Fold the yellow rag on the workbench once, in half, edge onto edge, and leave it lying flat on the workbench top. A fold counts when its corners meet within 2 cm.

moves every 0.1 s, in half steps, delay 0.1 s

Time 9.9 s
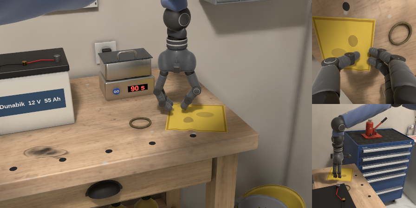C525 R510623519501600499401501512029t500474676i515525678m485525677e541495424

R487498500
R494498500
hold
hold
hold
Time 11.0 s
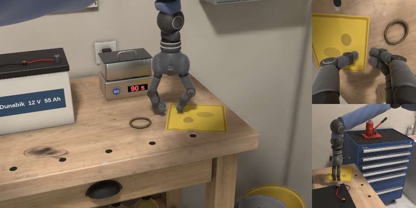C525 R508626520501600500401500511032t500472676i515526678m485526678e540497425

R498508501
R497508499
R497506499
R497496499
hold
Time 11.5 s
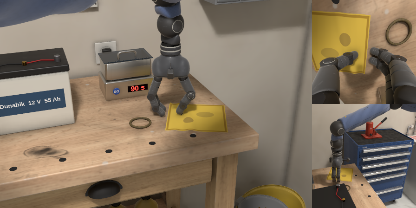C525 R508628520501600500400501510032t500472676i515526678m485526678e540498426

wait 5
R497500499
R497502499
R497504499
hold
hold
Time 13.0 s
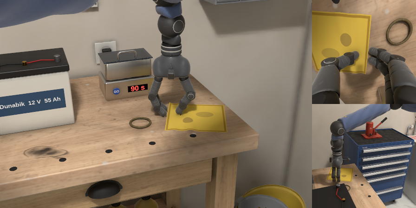C525 R508628520500600501401500510024t500475676i515522678m485523678e540498425

R495502497m500496500
Ri500495500m500496500
R497502499t500503501i500495500m500496500
Rt500503501m500496500
Rt500503500i500495500m500496500
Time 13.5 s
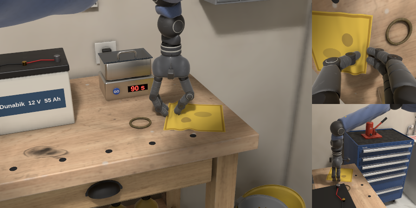C525 R508628520500600501401500510014t500480676i515515678m485517678e540498425

Rt500504500i500495500m500496500
Rt500504500i500495500m500496500
Ri500495500m500496500
Rt500504500i500495500m500496500
Ri500495500m500496500
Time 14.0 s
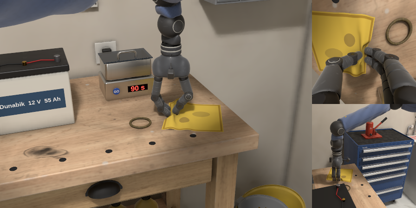C525 R508628520500600501401500510002t500485676i515509678m485511678e540498425

R497504497t500503501i500495500m500496500
Rt500503501i500495500m500495500
Rt500503501m500495500
Rt500504500m500495500
R495504497t500502499i500497499m500499499
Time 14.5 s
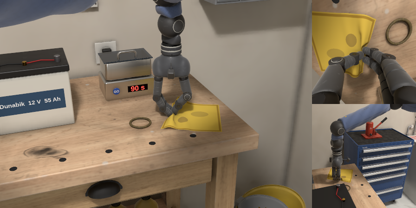C525 R508628520500600501401500510000t500489677i515504679m485505678e540498425

Rt500506497i500494497m500496498
R495502497t500510496i500491496m500494497
R497502499t500510496i500491496m500493497
R497502499
Rm500496498
hold
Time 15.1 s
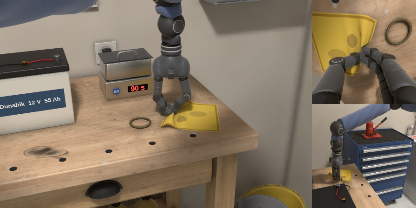C525 R508628520500600500401500510000t500491676i515504678m485501676e540499425

hold
hold
R499498496501500502500
R501492496500500508500
R505484496501500516500
R508478498503500522500
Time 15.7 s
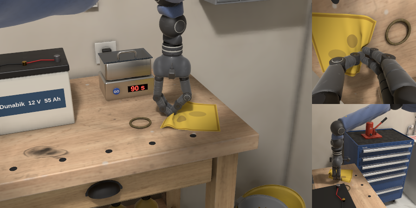C525 R508627520495600501401495510000t500491676i515504678m485502676e543499422

R508480498502500520500
R504486499503500516500
hold
R497496499
R496496499498500501500
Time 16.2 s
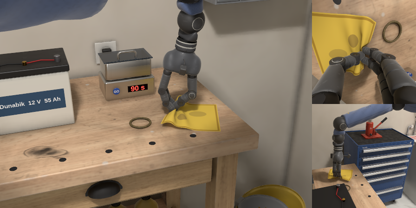C525 R509624520482598503402482510000t500491676i515504678m485502676e548501418

hold
R497498499500500500500
hold
R499498496
hold
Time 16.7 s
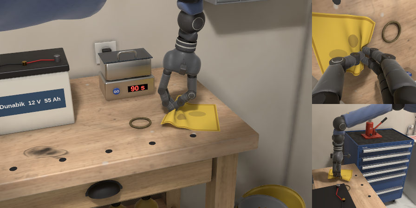C525 R509624520481598502402481510000t500491676i515504678m485502676e548501418

hold
hold
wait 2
R506486498503500516500
R514474498504500532500
R522470495503502537500
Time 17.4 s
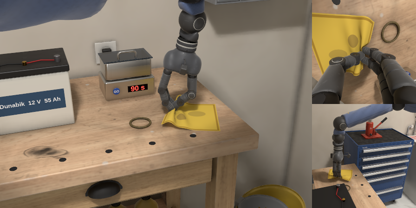C525 R511622520474596503404474510000t500491676i515504678m485502676e552503413

R520470498503502537500
R522472497503500537500
R524474495503500537500
R524472497505500538500
R526478496505500536500
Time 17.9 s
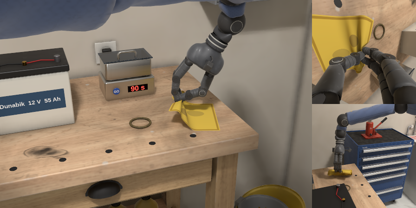C525 R516615519442581506419442509000t500491676i515504678m485502676e558510406

R528482496503500537500
R526484496503500537500
R526490496503500537500
R525494494505502536500
R520498496504502532500e466534533
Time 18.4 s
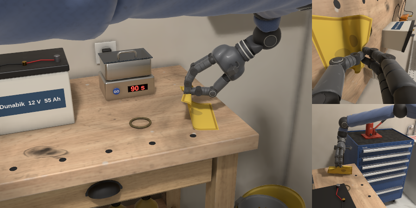C525 R524610519418556508444417506000t500491676i515504678m485502676e555518408

R515502495502500527500e465528536
R508498498501500516500e473520529
R499498496e483514518
R494498495500500500500
hold
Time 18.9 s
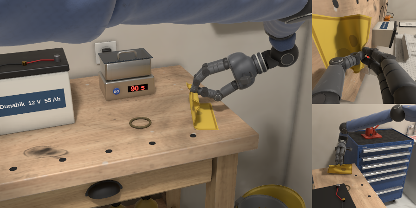C525 R527610518410542509458409505000t500491676i515504678m485502676e552521412

hold
hold
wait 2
R497496499
R504498499501498502500
R511502501501496504500
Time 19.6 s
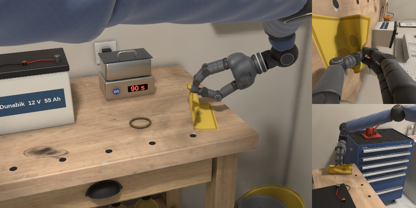C525 R528610518409541509459409504000t500491676i515504678m485502676e551521413

R520508504500494506500
R526512504500492508500
R526518502501492510500
R523524501501492510500e437590532
R518526499502492506500e443594520
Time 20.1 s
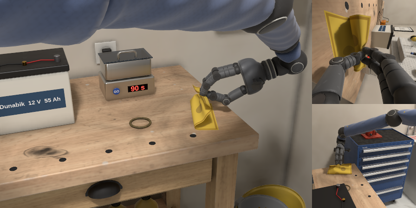C525 R536615520406534502466406501000t500491676i515503678m485502676e538532423

R515526493e447594512
R506520494501500502500e452580508
R502514493e463566503
hold
hold
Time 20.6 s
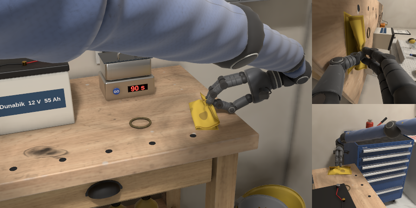C525 R540621520406533500467406500000t500491676i515503678m485502676e530546425

hold
hold
hold
hold
hold
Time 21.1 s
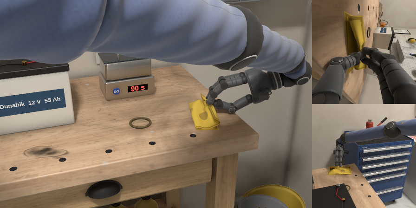C525 R540621520406533501467405500000t500491676i515503678m485502676e530546425

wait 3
R489488491500502500500e512492492
R484482488500504500500e535468485
R484478488500506500500e540460481
R481482491499506498500e535474479
R482488495499506498500e524488482
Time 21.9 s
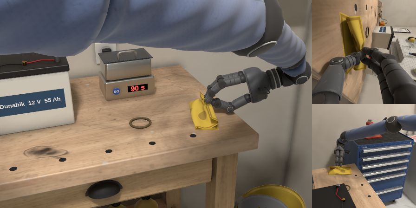C525 R537619519405532503468405501000t500491676i515503678m485502676e542534419

R480498498500506500500
R485502498500506500500
R489506497
R494504495
R495502497
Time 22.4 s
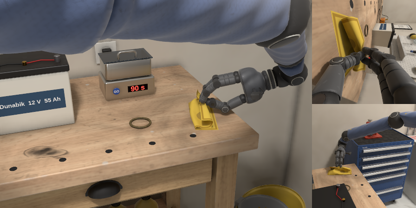C525 R534620519406532507468405503000t500491676i515503678m485502676e545533416

hold
R495496497
hold
hold
hold
